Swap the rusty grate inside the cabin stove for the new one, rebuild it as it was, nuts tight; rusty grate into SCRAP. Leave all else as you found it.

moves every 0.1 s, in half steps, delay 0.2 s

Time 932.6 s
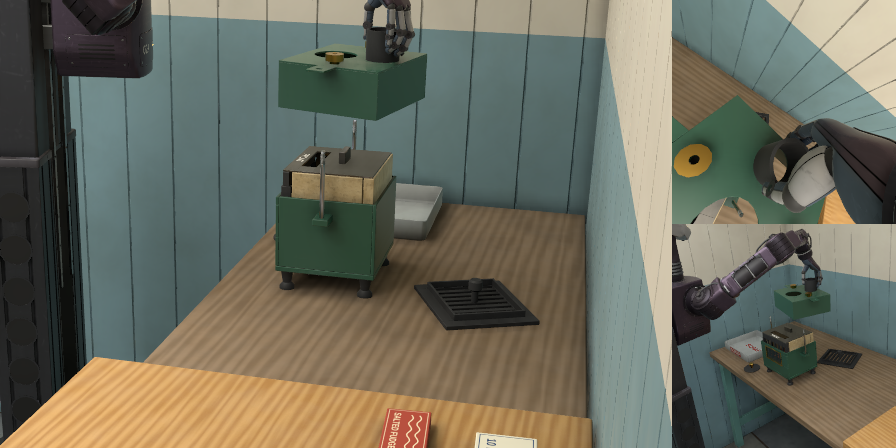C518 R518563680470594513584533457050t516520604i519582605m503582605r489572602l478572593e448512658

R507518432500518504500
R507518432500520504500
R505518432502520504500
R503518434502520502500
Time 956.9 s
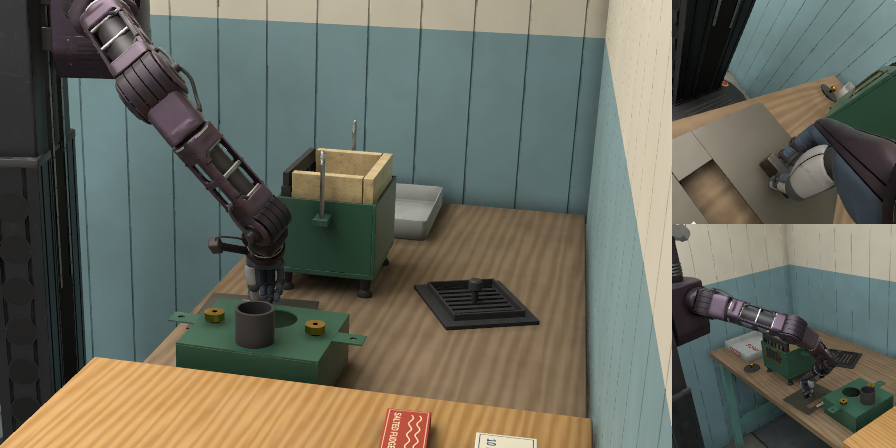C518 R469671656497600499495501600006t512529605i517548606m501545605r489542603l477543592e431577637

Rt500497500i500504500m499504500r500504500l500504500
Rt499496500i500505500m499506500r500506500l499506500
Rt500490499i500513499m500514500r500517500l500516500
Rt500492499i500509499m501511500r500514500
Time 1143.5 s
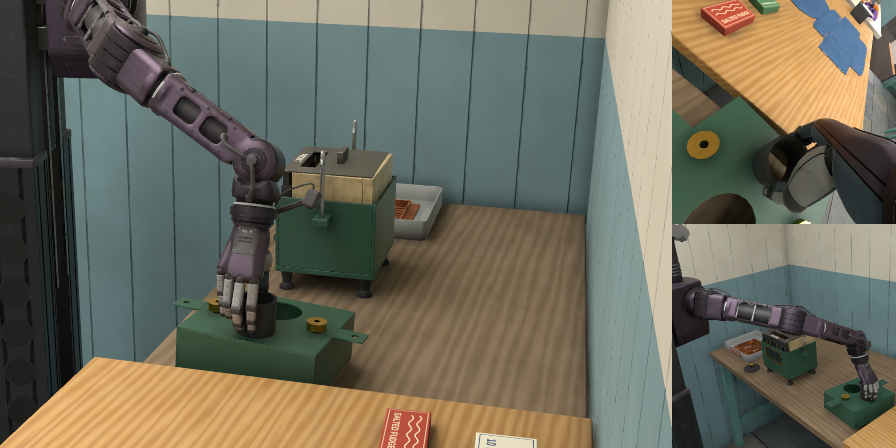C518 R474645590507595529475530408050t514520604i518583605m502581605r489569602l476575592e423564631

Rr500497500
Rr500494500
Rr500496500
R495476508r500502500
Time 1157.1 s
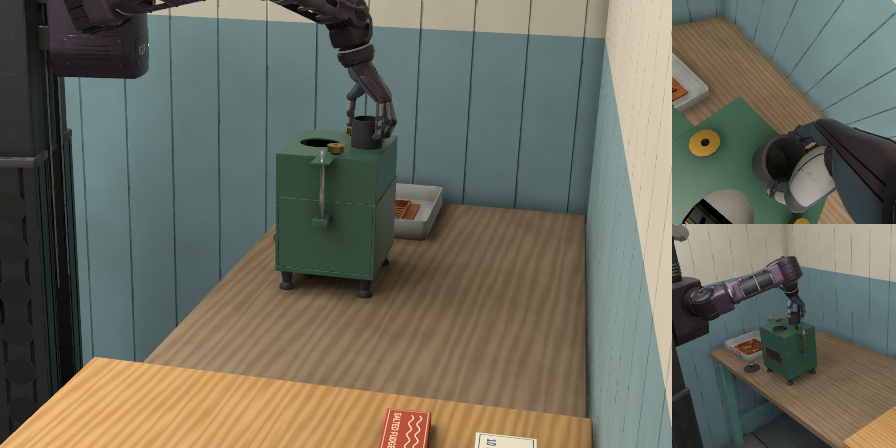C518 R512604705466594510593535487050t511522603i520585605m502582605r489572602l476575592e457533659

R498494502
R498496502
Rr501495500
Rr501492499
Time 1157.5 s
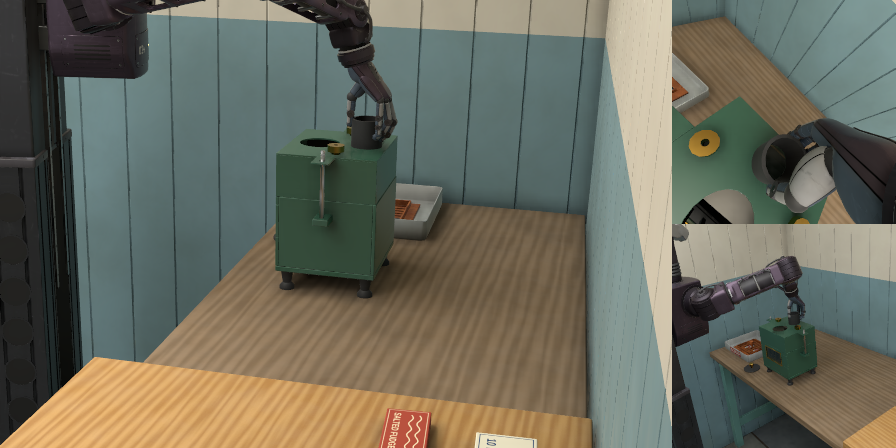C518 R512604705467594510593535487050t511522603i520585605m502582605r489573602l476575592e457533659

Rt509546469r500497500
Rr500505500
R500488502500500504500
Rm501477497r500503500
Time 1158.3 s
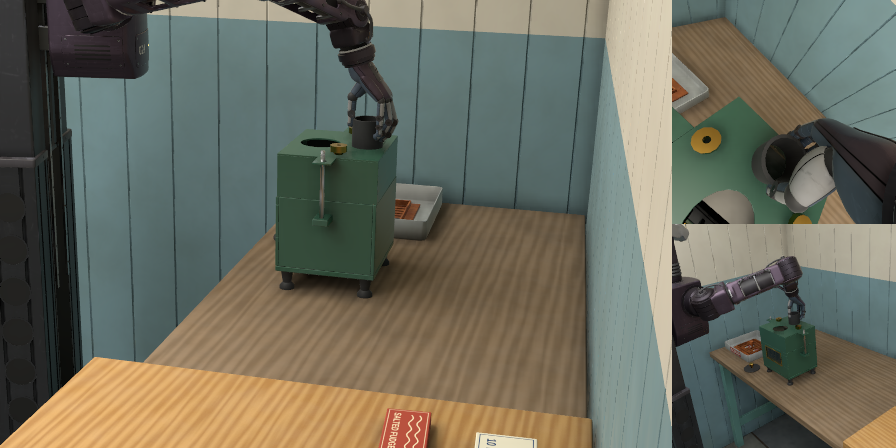C518 R513604705467594511593534488049t511522604i520585605m502582605r489570602l476575592e457533659

hold
Rr500502500
Rr501492499
hold
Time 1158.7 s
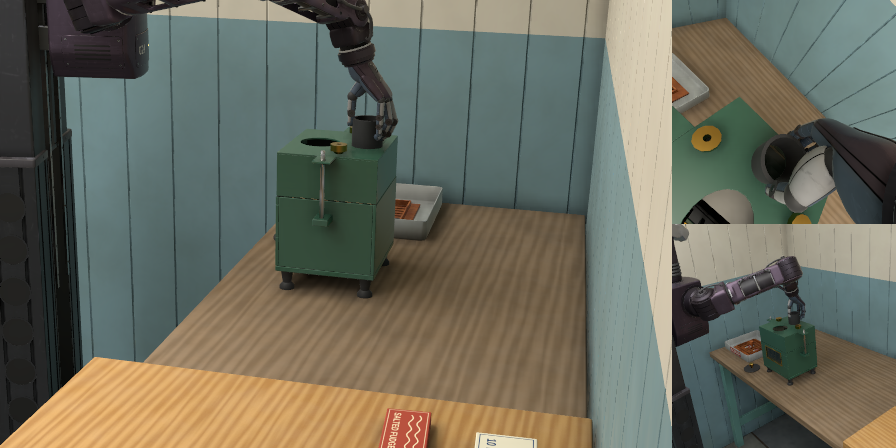C518 R513604705467594511593534488049t512522604i520585605m502582605r489574603l476575592e457533659

R496500504500500500500t505532485i497475501m501486499r500497500
Rt501506499i499496501m500498500r500504501
R496496504500502502500t500498500i500502500m500502500r500507501l500502499
Rt500496500i500503500m500504500r500508500l500504499
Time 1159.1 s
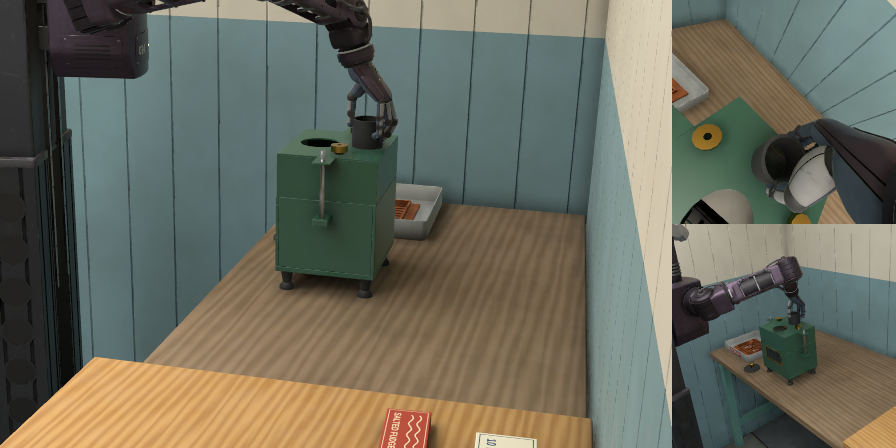C518 R513604705468594511594533489050t513521604i520585605m502582605r489569602l476575592e457533659

Rt500489500i500505499m500507500r500510500l500507497
Rt501468498i499503499m501506500r500514500l500512495
R498502500t500471499i498501500
Rt500482498i498499500m501500500r500507499l499508496
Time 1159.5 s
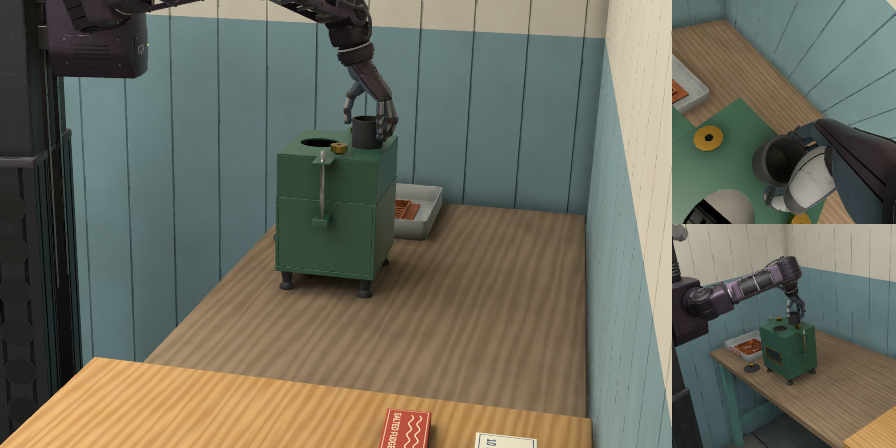C518 R512603705467594511593534488064t512513604i520590604m502588605r489581603l477578591e457533659

hold
hold
hold
Rt500501501
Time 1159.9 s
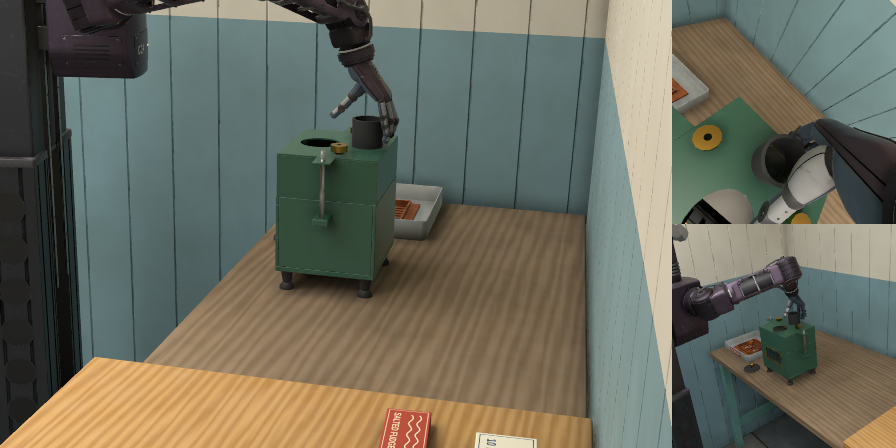C518 R513604705467594511593534488081t512488603i518590604m503590605r489590602l476587586e457533659

hold
hold
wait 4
R498494502
R496484502498500502500
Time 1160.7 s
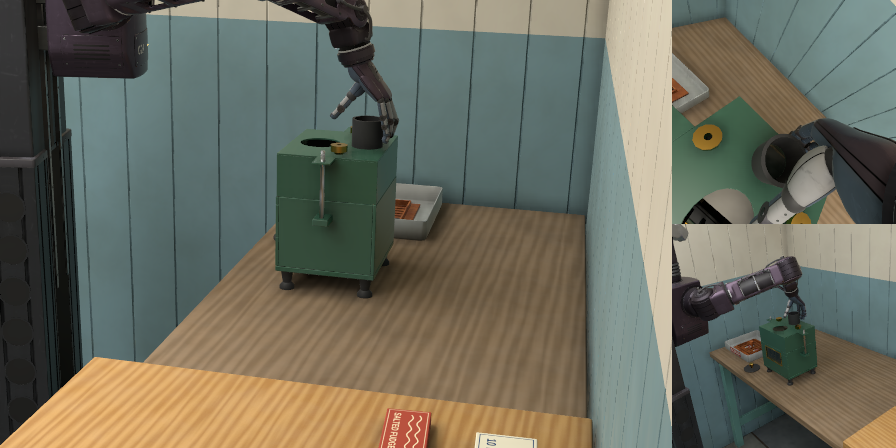C518 R512604705467594511593534488081t512490603i518590604m503590605r489590602l476588586e457533659

R496470504
R496454504
R496446504i499499501
R498450502
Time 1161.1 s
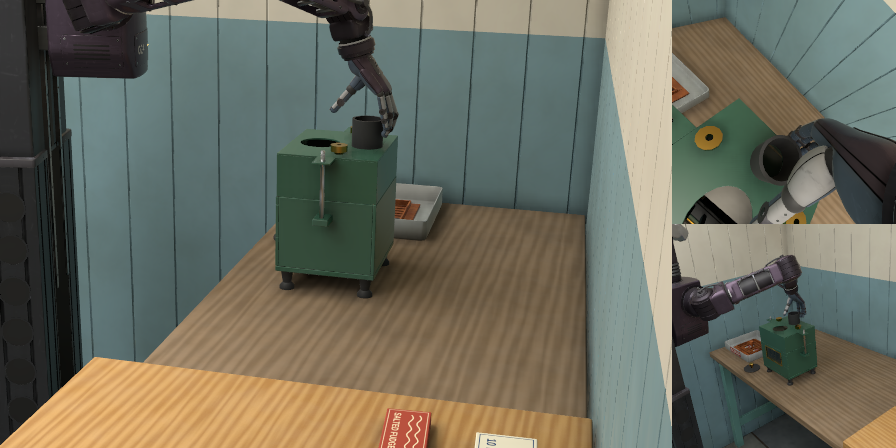C518 R512601705466593510593535487081t512490603i518590603m503590605r489590602l476588586e457532659

R498466502
R498482502
hold
hold
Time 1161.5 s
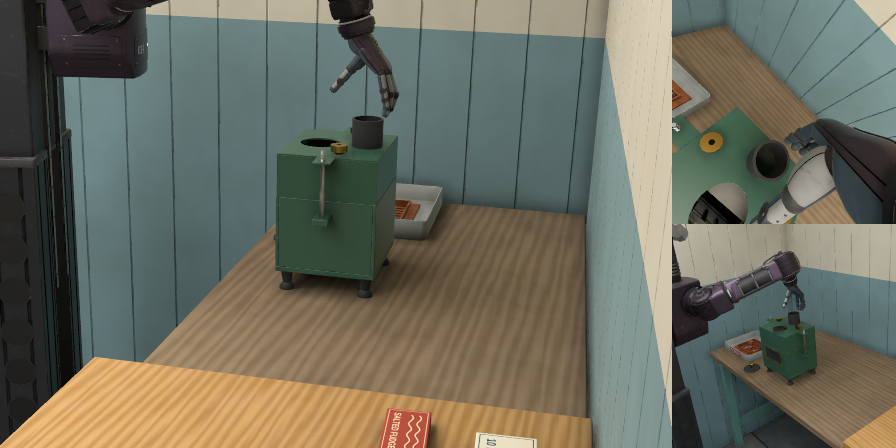C518 R512592705466594510593535487081t512490603i517589604m503590605r489590602l476588586e455528659

hold
hold
hold
R502502502
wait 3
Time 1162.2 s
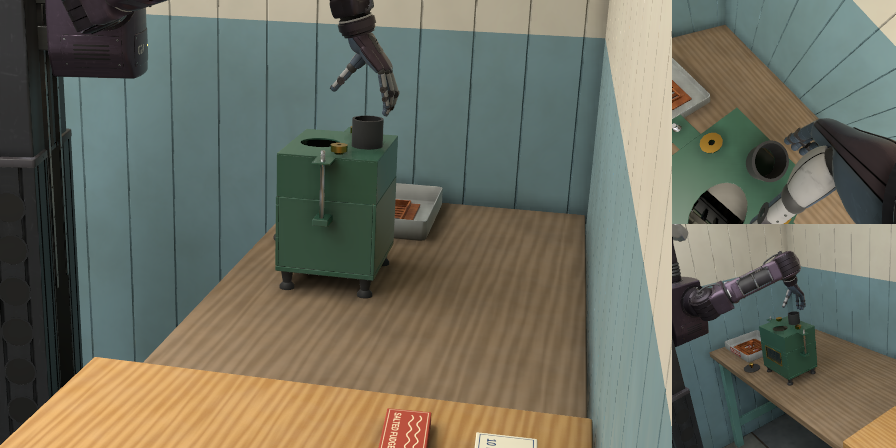C518 R512592705466593510593535487081t512490603i517589604m503590605r489590602l476588586e455528659

hold
Ri501500500
Rm501500500r500489501l501497501
Ri502500500r500461494l502477506
Rm502500500r501449474l505453495
Rr502460459l506450471
Rr502482462l504470462
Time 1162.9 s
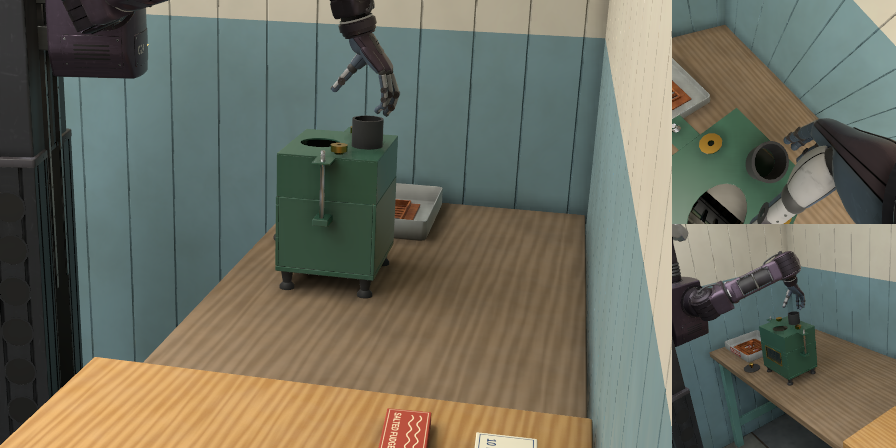C518 R512592705466593510593535487081t512490603i519589604m504590605r489563600l477573591e456528659

Rr501496479l501492472
Rl500502489
Rt500502501i501498501m500497501r500500497l500501495
R493494512500498498500t500511501i500485501m500487500
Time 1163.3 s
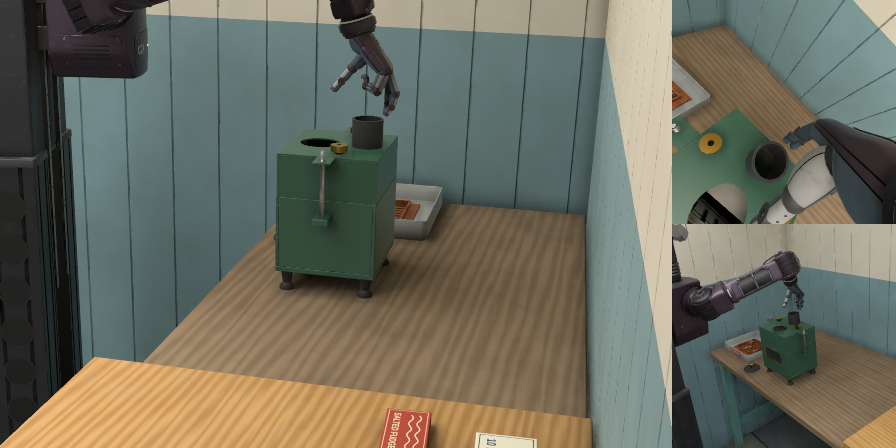C518 R512592705466593510593535487081t512490603i519589604m505590605r492534558l482532554e456528659

R484486527500494494500t500512501i500486501
R470488552499486488500t500511501i500489500m500489500e495478508
R456496575499478482500t500506499i500491499m500488500e499476514
R447508590500474480500t500505499i500491500m500489500
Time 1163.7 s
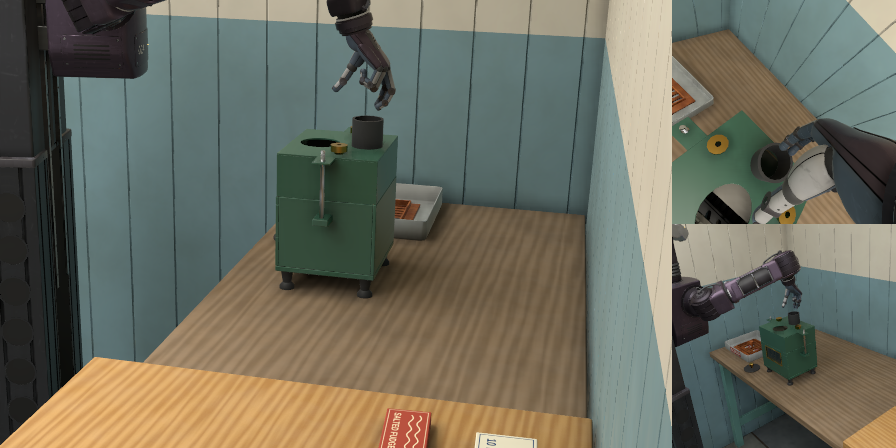C518 R511590708468594509594533490064t512500606i520575606m505578605r492534556l482533551e455527659

R442518596500472480500t500508499i500496500m500495500
R445530594499474482500t500501500i500499500
R447540590499478482500t501518498i500490499m500491498r500500499l500500498
R449550588499480484500t500504500i500498500m500498500r500499500l501500500
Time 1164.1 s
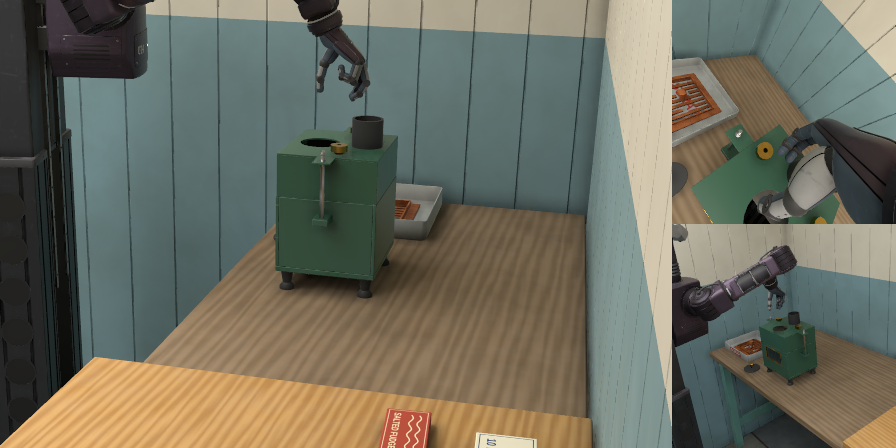C518 R501593726481598503598519507047t512508605i520567606m505568605r492534556l482533550e456524663

R449556584499480486500t502522495i499489498m500489497r500500499l501500499e539524563
R452564581499482488500t500496500i500504500m500503501r500500501l500500501e541536567
R456568573501484488500e537548567
R461578563501486488500
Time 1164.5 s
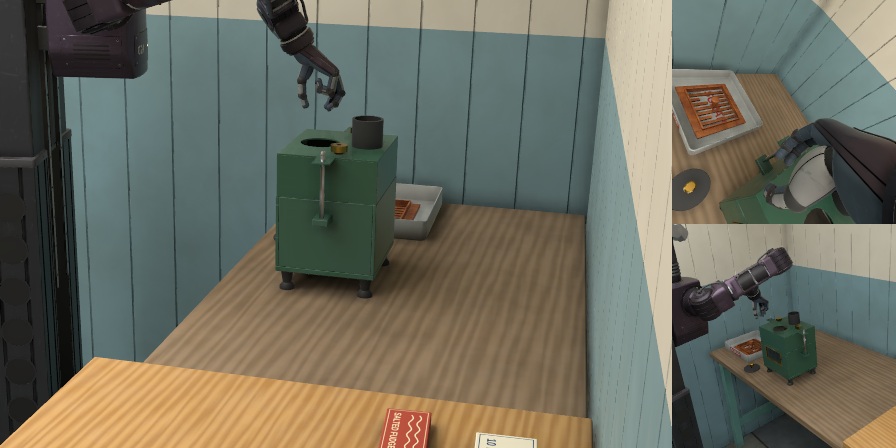C518 R491603743491600500597509521024t514523603i519559604m505560604r492534555l482533550e464527675

R466588554501488490500
R475596540501492492500e523600540
R484602529500494496500
R491606517e503610514
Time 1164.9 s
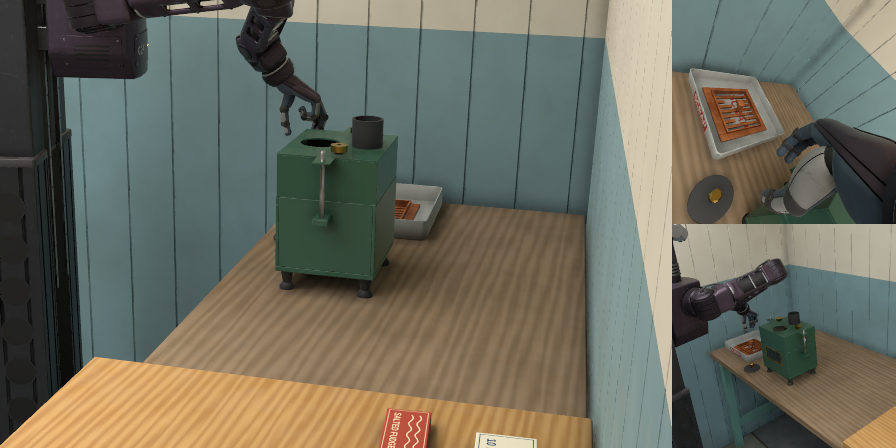C518 R484617754498600500595502530039t513514604i520565605m505565605r492534556l482533550e471539688

R493608508500498498500e492616501
R496606502e481620488
R498600500e473612488
R500582498e471592490
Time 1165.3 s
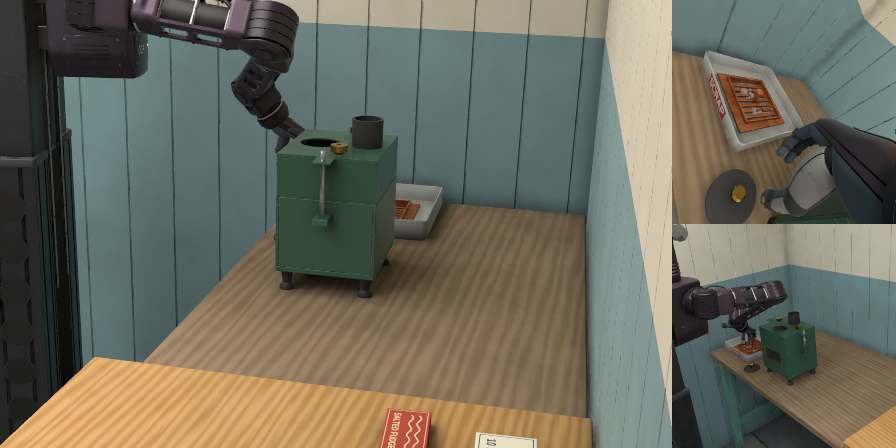C518 R482642758500600500594500533040t513513604i520565605m505566605r492534556l482533550e472562692

R498560500e476564494
R498534500
hold
R500502502
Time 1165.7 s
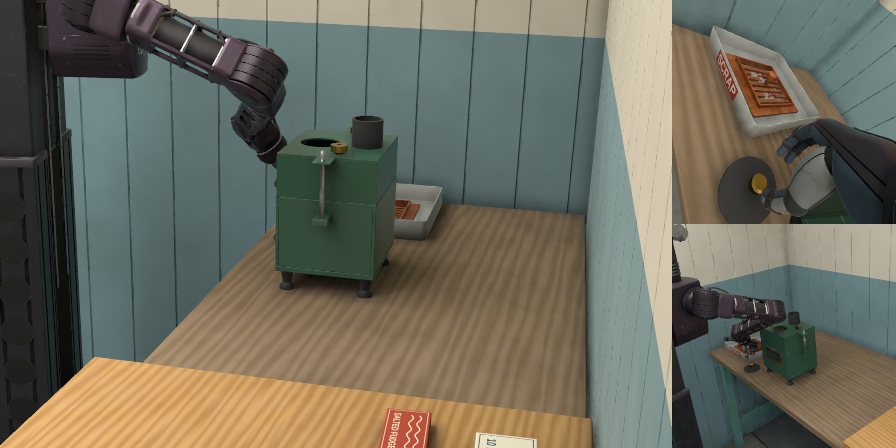C518 R482657758500600500595500533040t513513604i520565605m505566605r492534556l482533550e467581690

hold
hold
R498512502
R498524502
R498534502e486530501
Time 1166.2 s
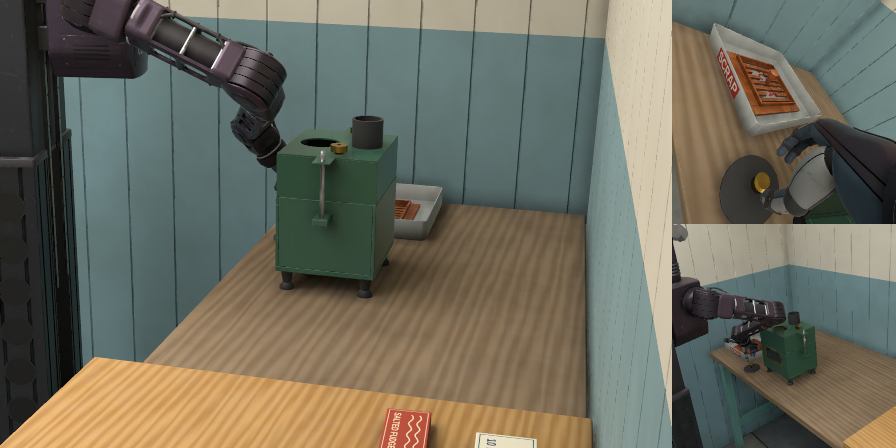C518 R482658758500600500595500533040t513513604i520565605m505566605r492534556l482533550e466582690

R498538500e480540498
R498534500e480536498
R498528500
hold
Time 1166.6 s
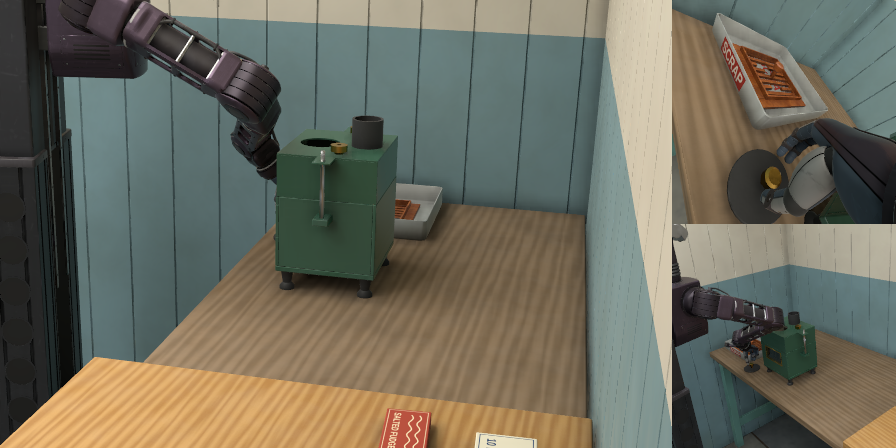C518 R482664758500600500595500533040t513513604i520565605m505566605r492534556l482533550e464588690

hold
R500500502
Rt500505500i500495500m500495500
hold
Rt500505500m500495500
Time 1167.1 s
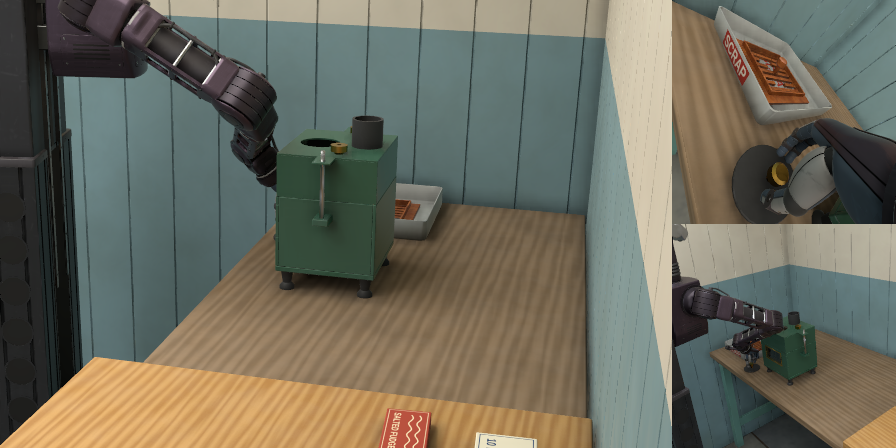C518 R482668758500600500595500533040t513513604i520565605m505565605r492534556l482533550e462591690

Rt500504500i500496500m500495500
Rt500503500i500496500m500495500
Rt500503500i500496500m500495500
Rt500503500i500496500m500495500
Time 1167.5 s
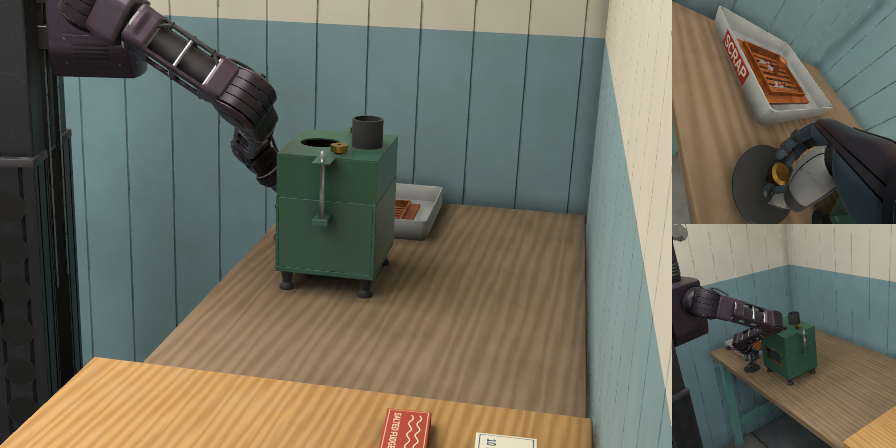C518 R482668758500600500595500533027t513519604i520559605m505559605r492534556l482533550e462591690

Rt500503500i500496500m500495500
Rt500504500i500496500m500495500
Rt500499500i500496500m500500499
Ri500496500
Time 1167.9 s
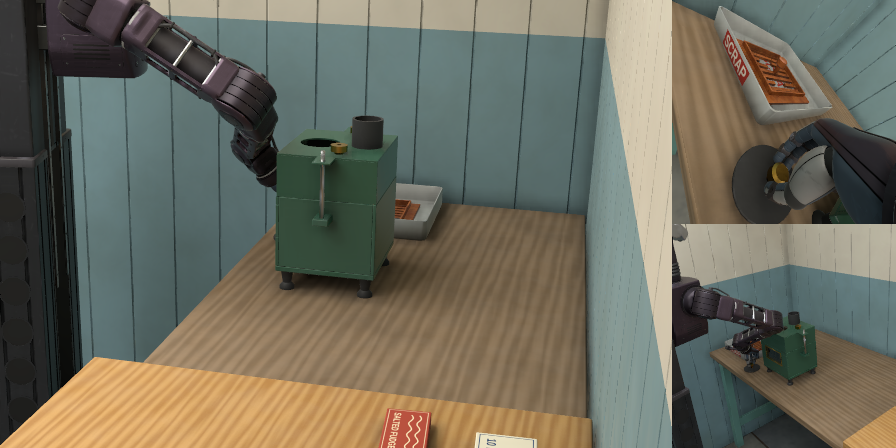C518 R482668758500600500595500533020t513521604i520554605m505554606r492534556l482533550e462591690

Rt500502500i500500499m500497499
Rt500511497i499496498m500493498r500500498l501500499
Rt501518496i499493498m500490497l501500498
Rt501517495i499493498r500500497
Ri499493498l501500498
Rm499490496r500500498l501500498
Rt501516495r500500498
Rt501517495i499493498r500500498l500500498
Rr500500498l500500498
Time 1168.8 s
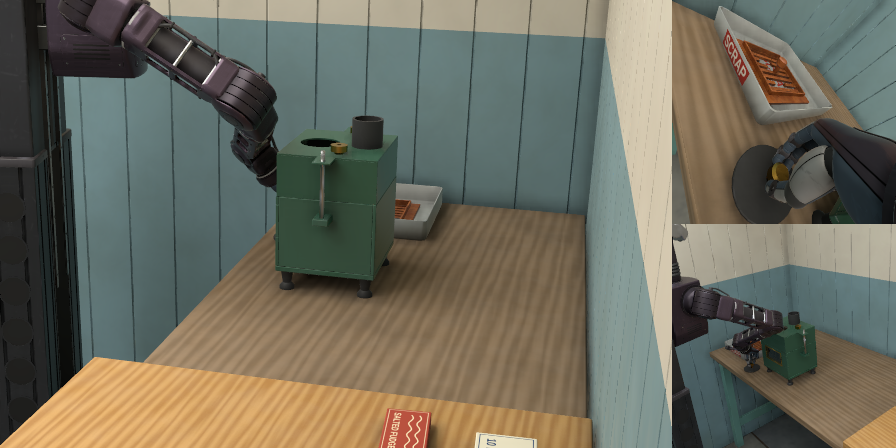C518 R482668758500600500595500533017t513523604i520552605m505553606r492534553l483533548e462591690

Ri499492497m500489495r500500498l500500498
Rt502518494r500500498l500500498
Ri498492497r500501498l500501498
Rt502519493
Rr500501499
Rt502520493r500501499l500501499
Rm500488495
Ri499491497
Rt502521493r499501499l500501500
R500496500
R500478500
R500452500
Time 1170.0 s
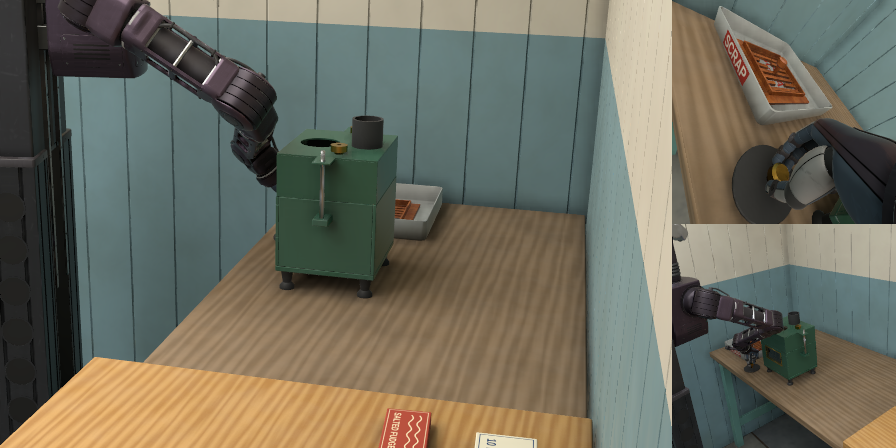C518 R482668758500600500594500533016t513523604i520551605m505552605r492535547l482535543e462591690

R500420502e521454486
R498398502e527438486
R498384504e527430486
R498382502e525424490
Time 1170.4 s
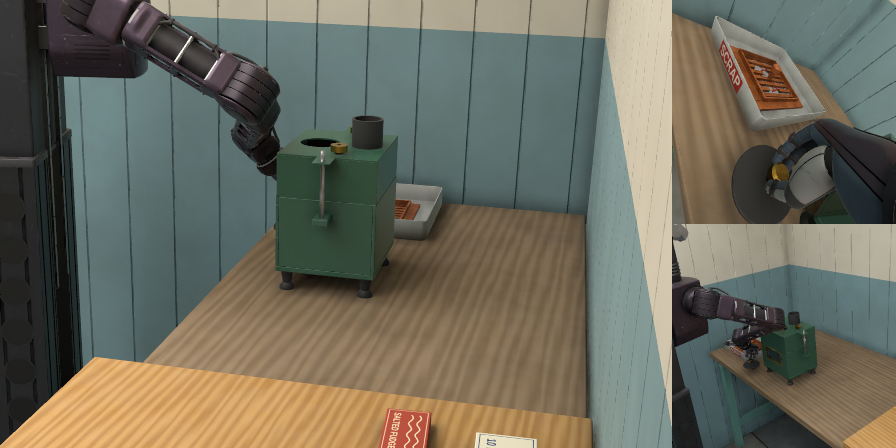C518 R482660757500600500595500533016t513523604i520551605m505552606r491536547l482535543e464586688

R498380502e528400498
R498382502m500487494e527376510
R498382502e521358520
R500384500e507350519
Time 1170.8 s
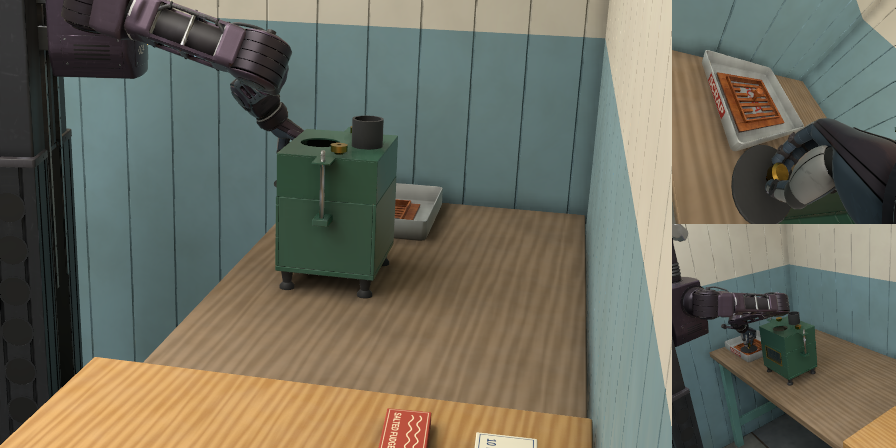C518 R482640758500600501595499533016t513523604i520551605m505552606r491536547l482535543e469570686

R500382494500502500500e492364501
R502388480500506500500e482396479
R508402454500510500500e469406455
R514422427498516500500e460416441
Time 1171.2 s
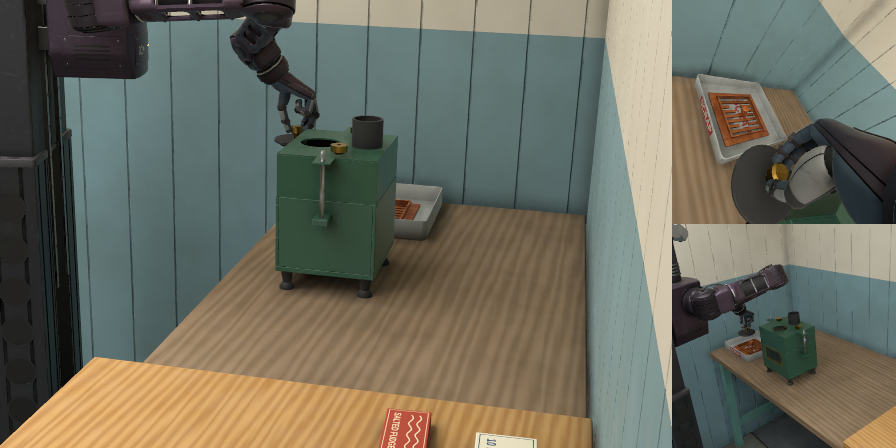C518 R482614757501600500595499532016t513523604i520551605m505552606r491536547l482535543e471542688

R519444405498522502500e454442424
R522464397500524502500e453472412
R526484394500524500500e453494410
R530496394500524500500
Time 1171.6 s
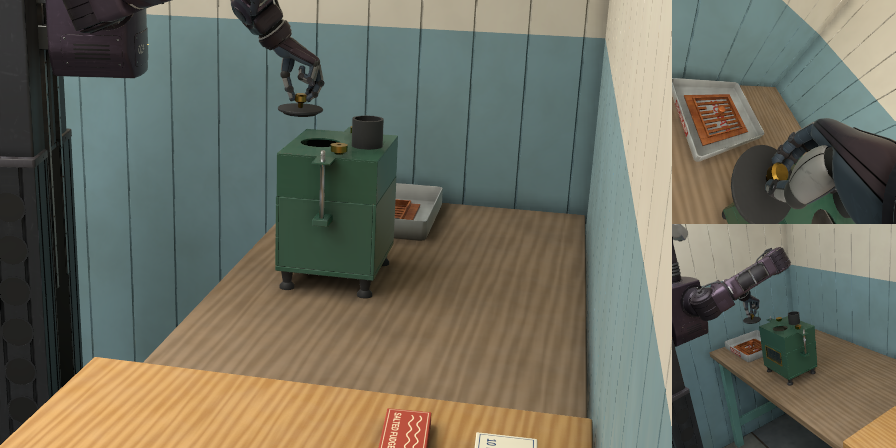C518 R485598744500600500598500522016t513523604i520551605m505552606r491536547l482535543e464526676

R532508398498522500500
R529514408498520500500
R521518431498516500500
R514516455500512500500
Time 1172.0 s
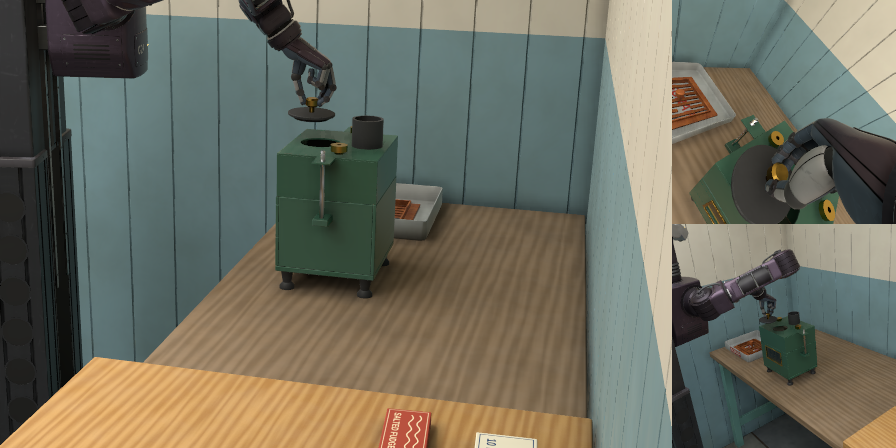C518 R490596724500600501600500508016t513523604i520551605m505552606r491536547l482535543e454528658

R506510480
hold
R498498504498500498500
hold
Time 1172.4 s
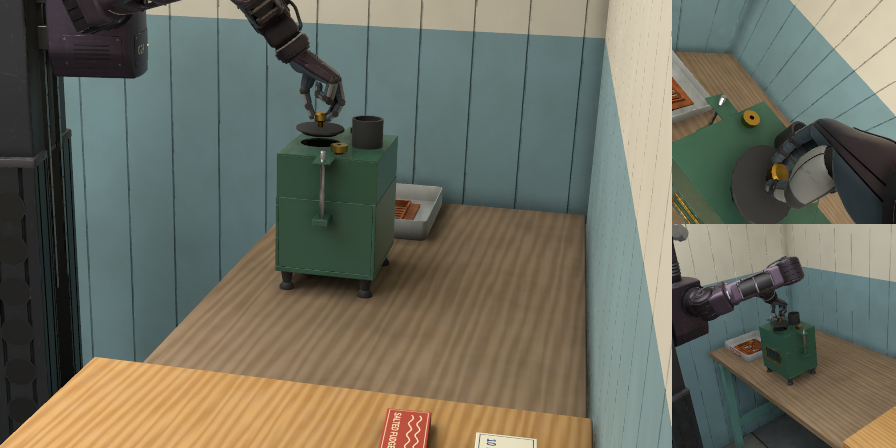C518 R495600711500600501600500497016t513523604i520551605m505552606r491536547l482535543e450532651

Rm499486493
R498496502
hold
hold
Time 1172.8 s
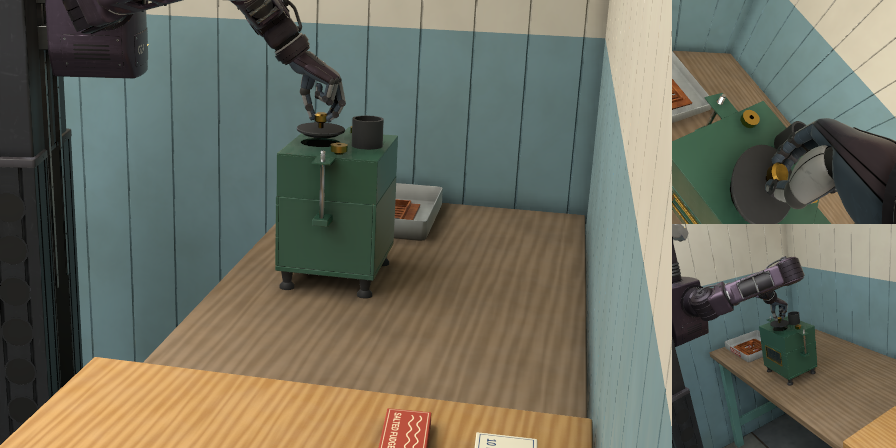C518 R495601711500600500600500497016t513523604i520551605m505552606r491536547l482535543e450532651

R498494504
hold
hold
hold
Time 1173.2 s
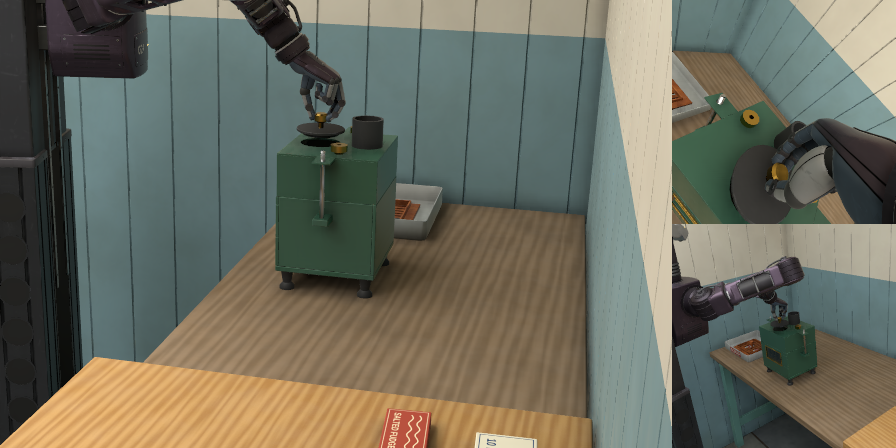C518 R495601711500600500600500497016t513523604i520551605m505552605r491536547l482535543e450532651

R496508502500500496500
R494518502500500494500
R492522503500500494500
R496516504
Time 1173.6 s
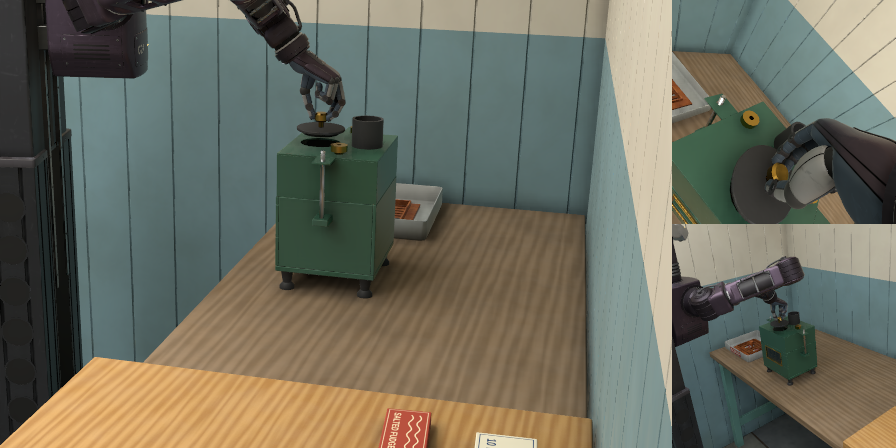C518 R495601711501600500600499497016t513523604i520551605m505552605r491536547l482535543e451532651

R498514504
R498512502
R498508502
hold
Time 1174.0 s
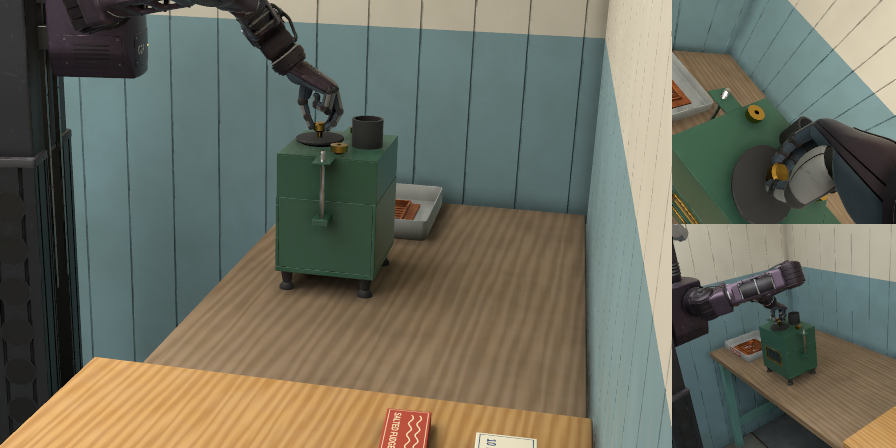C518 R494605711504600500600496497016t513523604i520551605m505552605r491536547l482535543e452536651

hold
R498496502
hold
hold
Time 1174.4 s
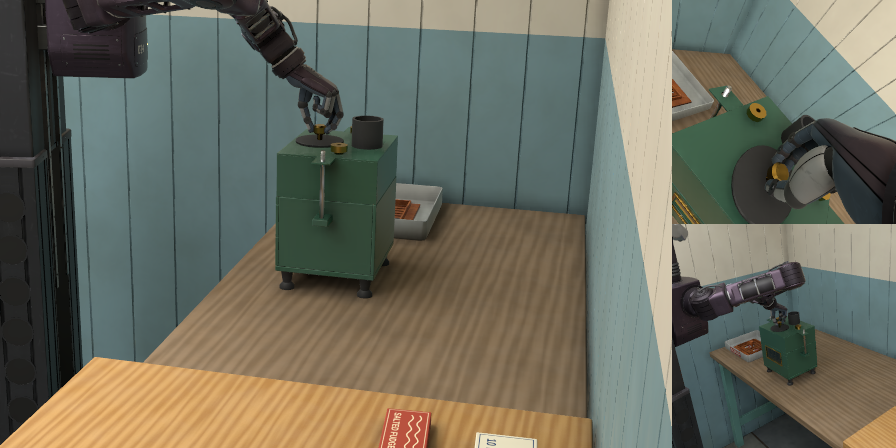C518 R494606711504600500600496497016t513523604i520551605m504552605r491536547l482535543e452536651

hold
R498500502t500513497i499495499m500492496
Rt500502500i500499500m500498500
Rt500498500i500502500m500502500
Rt500496500i500504500m500504500
Rt500493500i500509500m500509500r500499501l500499501
Rt500490500i500512500m500513500r500498503l500500502
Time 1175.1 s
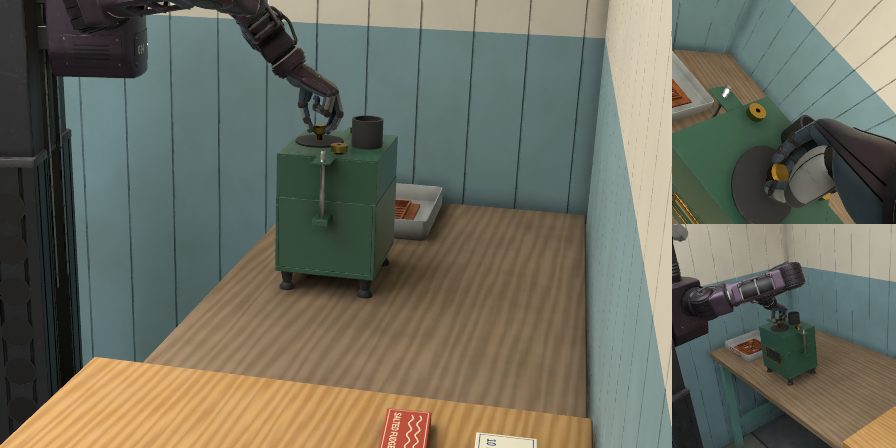C518 R494606711504600501600496497018t513522605i521552605m504553606r491536547l482535543e452536651

Rt499494500m500509500r500499505l500499503
Rm501504499l501497504
Rr500500502l501498504
Rr500500502l500500502
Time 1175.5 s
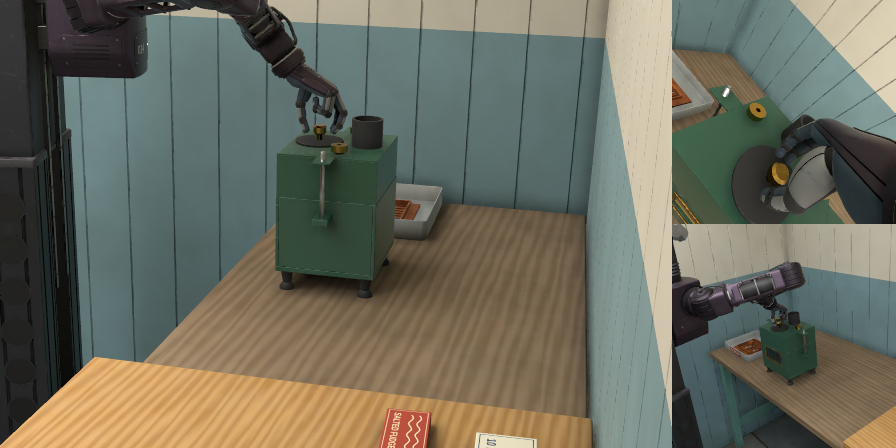C518 R494606711504600500600496497039t513513605i521564605m505565606r491534550l481535545e452536651

R500494504i499500500l500500502
R498486504r500500502
R498478502
R498474502r500500502l501500501
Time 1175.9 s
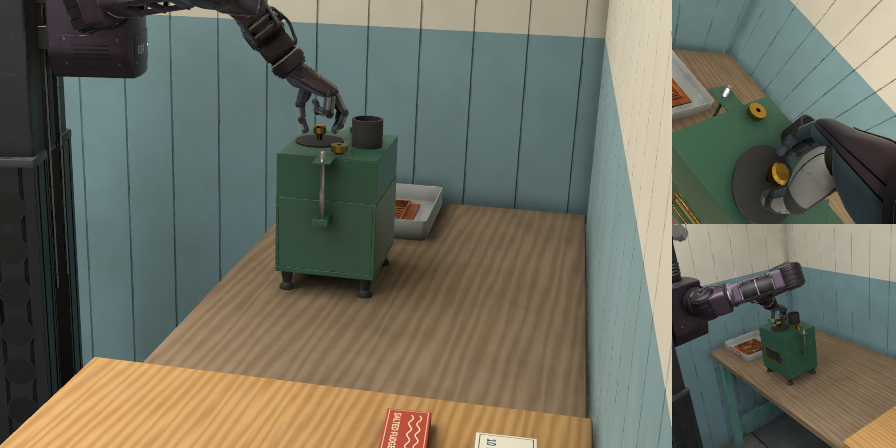C518 R494606711504600500600496497040t513513605i520566605m505565605r491534553l482533548e452536651

R498476502
hold
hold
hold
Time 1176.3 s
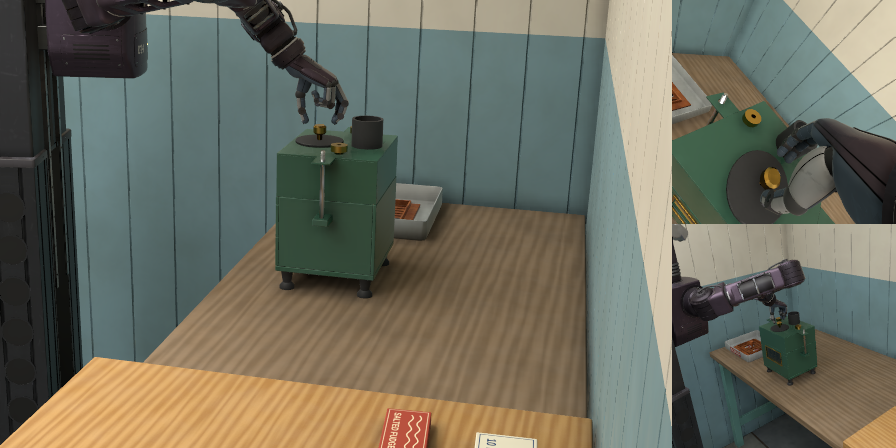C518 R494602711504600501600496497040t513513605i520565605m505566605r491534555l482533550e451534651

hold
hold
R500500502
hold
R500500502
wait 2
R502490504500494500500
R503480508498486500500
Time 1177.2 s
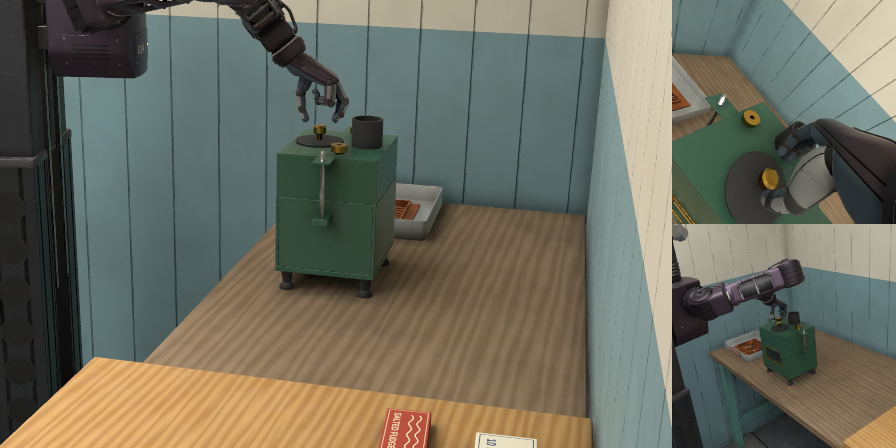C518 R494601711504600500600496497040t513513605i520565605m505566605r491534555l482533550e450534651

R507474515498474500500
R509472519500466500500
R510474521500462502500e487480493
R512474521500462502500e490478499
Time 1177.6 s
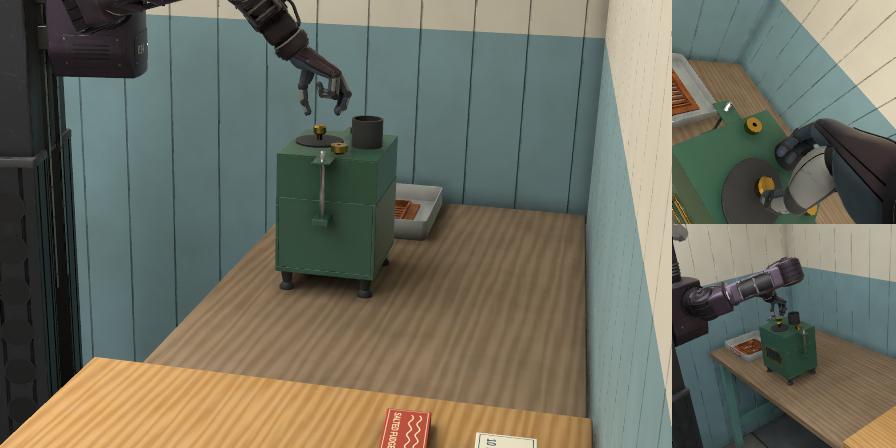C518 R495598713504600500599496510040t513513605i520565605m505566605r491534555l482533550e449532650

R512478523498460500500e494480502
R512482521498460500500
R514486521500460502500
R516492521500462502500
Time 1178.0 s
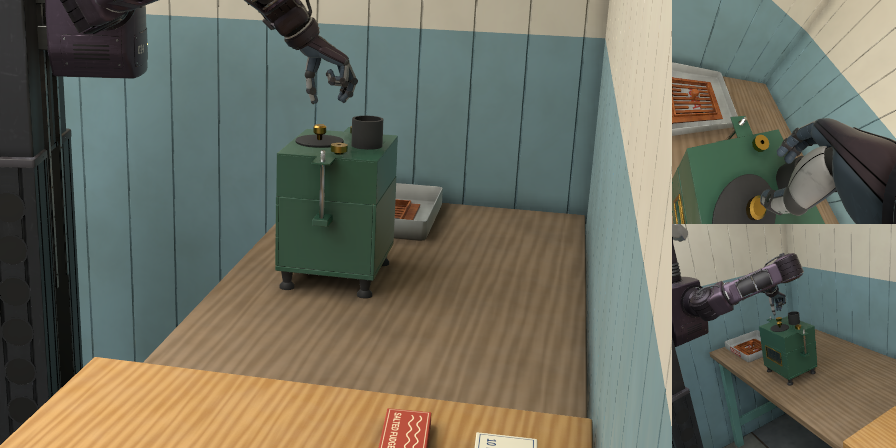C518 R498593716503600500594497533040t513513605i520565605m505566605r491534555l482533550e448528650

R520498522500460500500
R521504520500460500500
R523508520500460500500
R525514520498460500500
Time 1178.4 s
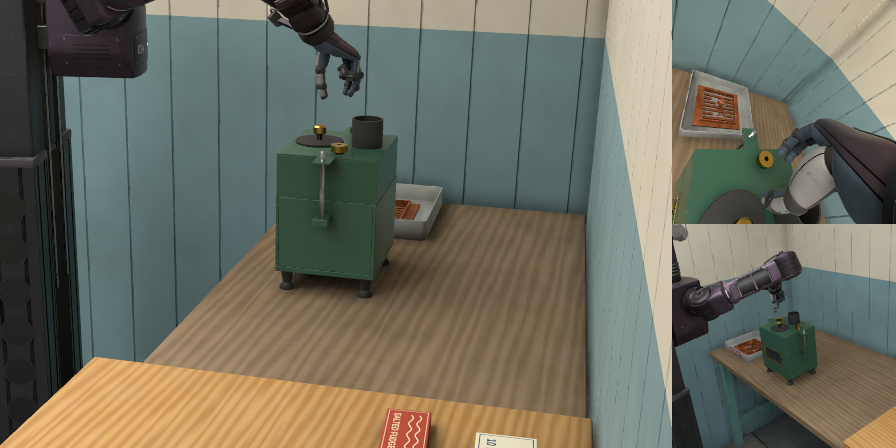C518 R502592721501600501579498561040t513513605i520565605m505566605r491534555l482533550e449527652

R525518520498462500500
R525522520498462500500
R525522518500462500500
R523522518500464500500
